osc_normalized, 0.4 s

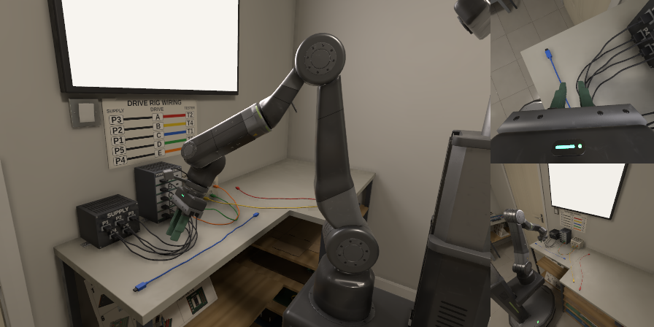R 465 215 84, 18 46 -87, 94 -35 1, 23. Base. Camera -85 652 459, 56 -79 -25, -81 -59 2

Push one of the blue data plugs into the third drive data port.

[-0.128, 0.527, -0.158, -0.005, 0.003, 0.401, 0.59, 0.000, 0.000, 0.000]
